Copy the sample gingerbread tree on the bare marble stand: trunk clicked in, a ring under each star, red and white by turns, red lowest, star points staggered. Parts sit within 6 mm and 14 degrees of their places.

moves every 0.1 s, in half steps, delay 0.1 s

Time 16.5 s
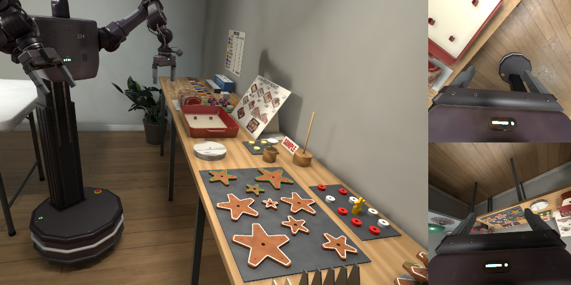C524 R381564473556582487523500597110e270524478 L442578601500600500443500418110e413491669

R498498503500500500500
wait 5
R496498502
hold
hold
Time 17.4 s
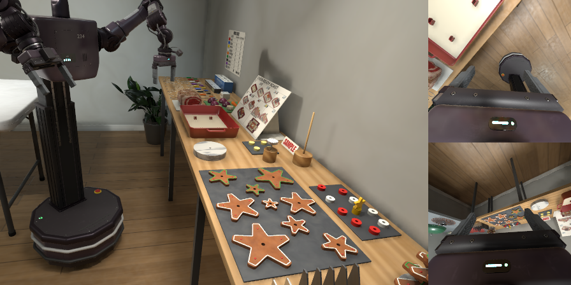C524 R380564473556582487523500597110e270524478 L442578601500600500443500418110e413491669

hold
B500499501
B502497504
B506492509
B509487514
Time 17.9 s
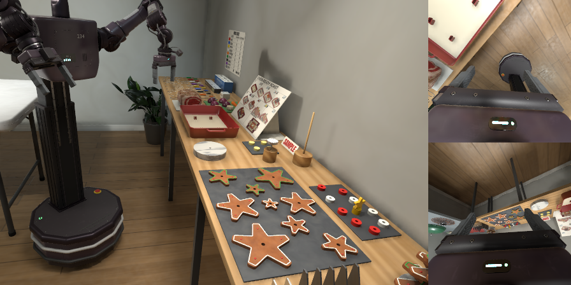C524 R381564473556582487522500598110e272524476 L442578602500600500444500417110e412491668

B512483519
B515479524
B519474530
B522470535
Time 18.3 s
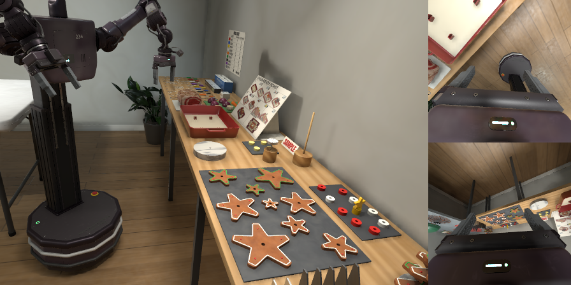C524 R390564468556582491516500599110e281524462 L443578599500600500449500414110e407491664

R497498501 B524467539
B527463543
B530460547
B533457551
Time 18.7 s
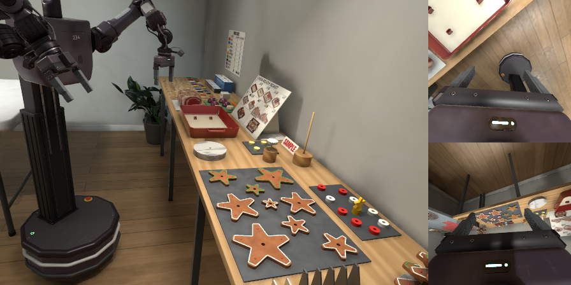C524 R407564459557582498503500600110e301523439 L443578597500600500460500408110e400491655

B534454554
B537451557
B539449560
B540447562
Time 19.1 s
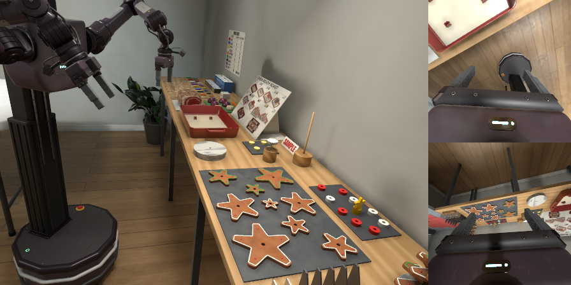C524 R432564451557582508486500599110e332523413 L444578592500600500476500403110e391491643

B542445565
B543444566
B544443568
B544443568
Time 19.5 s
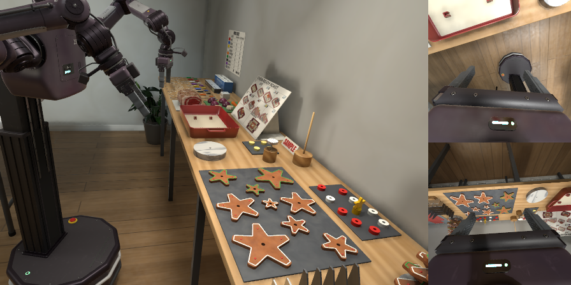C524 R463564447554582519467500594110e373523389 L446578588500600500496500400110e384491627

B545443569
B545443568
B545442568
B544443567
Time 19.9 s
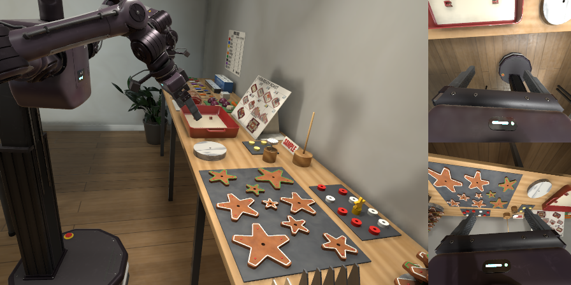C524 R495564449549582530448500585110e419523374 L450578584500600500517500401110e381491609

B543444567
B542446565
B541447563
B539449560
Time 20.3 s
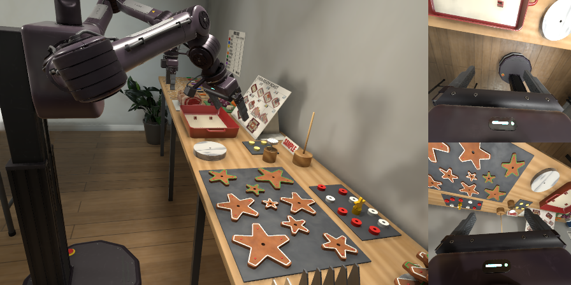C524 R526564458542582539432500573110e466523369 L454578580500600500537500407110e381491592

B537451558
B535454554
B532457551
B530460547
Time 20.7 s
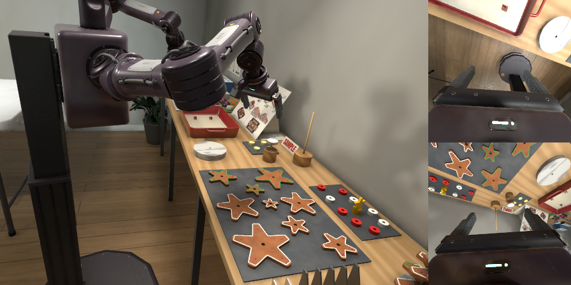C524 R550564470534582546420500560110e505524372 L458578579500600500552500415110e384491577

B527463543
B524466539
B521470535
B519474530
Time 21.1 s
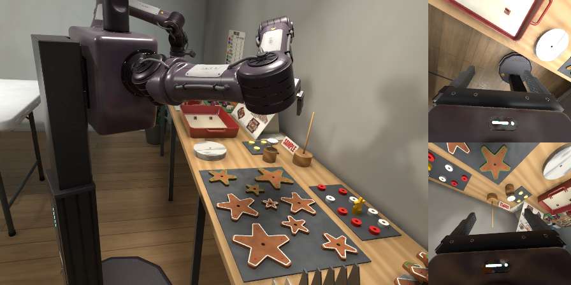C524 R566564482528582550413500549110e533524378 L461578578500600500563500422110e388491567

B516479525
B512483520
B509487515
B506491509
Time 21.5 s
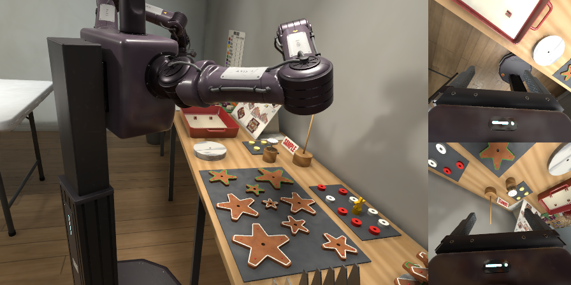C524 R574564490524582552410500543110e547524383 L463578577500600500568500427110e390491562

B503496504
hold
hold
hold
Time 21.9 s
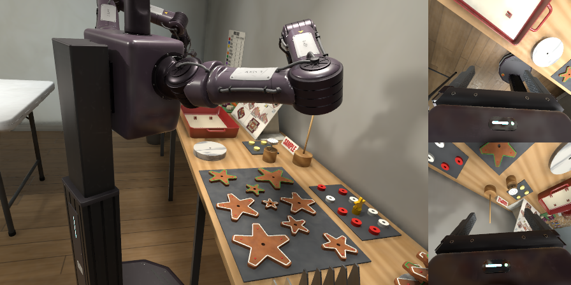C524 R575564491524582552409500542110e548524384 L463578577500600500569500428110e390491562

hold
hold
hold
hold
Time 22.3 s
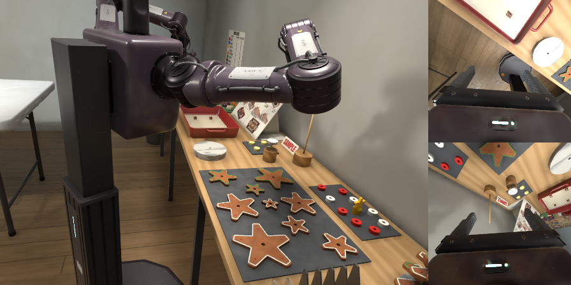C524 R575564491524582552409500542110e548524384 L463578577500600500569500428110e391491562

hold
R509498511500500500460 L482498509
R525498527500500500460 L462500520500498500500
R543498544500500500460 L439500536500496500500e464500485
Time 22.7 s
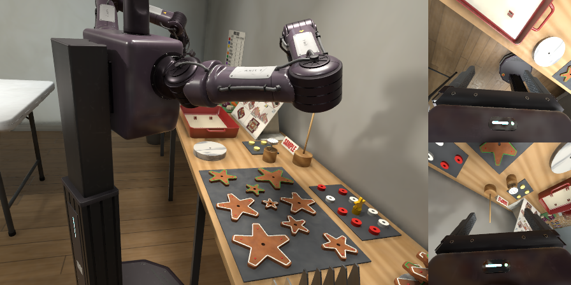C524 R578564494524582552409500542110e550522387 L459578579500600500569500428110e387492562

R555498557500498500500 L421500545500496500500e456490472
R562498565 L413498542500496500500e452490467
R564496566501500498460 L413498535500496500500e457488463
R567496565501500498461 L427498525502496501500e470492470
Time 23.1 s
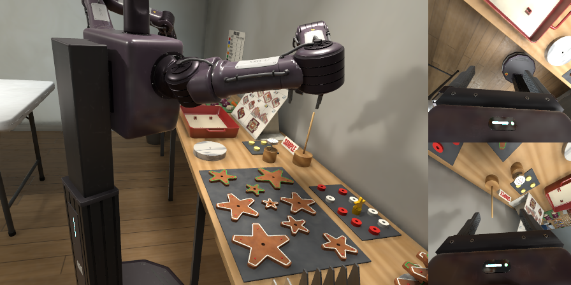C524 R592564507523582552409500541075e554516400 L442578589501600499572499430110e376490555

R565502564 L448498515e480498484
R555514557501498498500 L474500506
R542524548
R527528535
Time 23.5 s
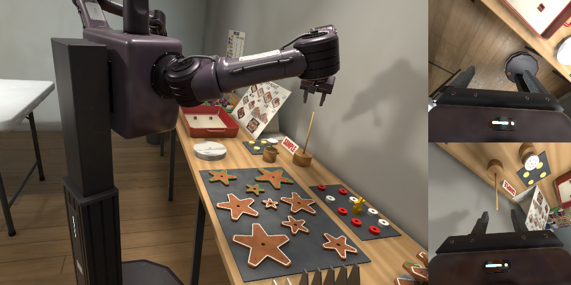C524 R605567520523582552408500540050e557513416 L435578592500600500572500431110e373491552

R513526523
R504514508
hold
hold
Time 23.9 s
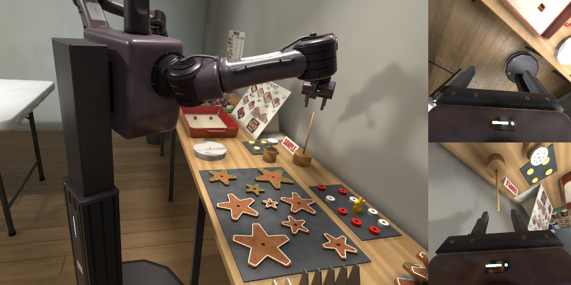C524 R607571523523582552408500540050e558515419 L435578592500600500572500431110e373491552

R498498499
L498498499
hold
R503508502
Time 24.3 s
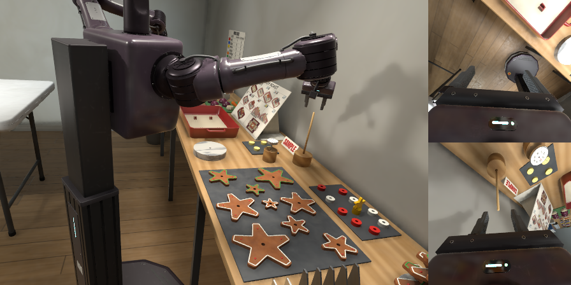C524 R607571523523582552408500540050e558515419 L435578592500600500572500431110e373490552

R508522510
R514536519
R515542525
R513542526e502512540
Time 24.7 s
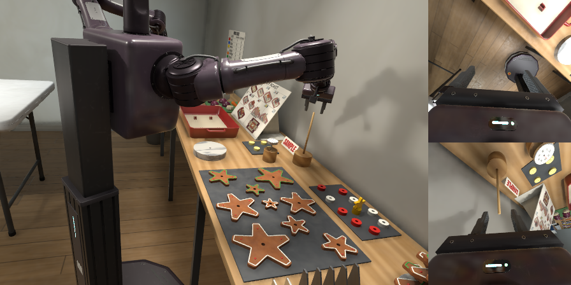C524 R610578528523582552408500540050e559518424 L435578592500600500572500431110e373490552

R510540524e499508536
R508534520e501514534
R508530517
R504522512
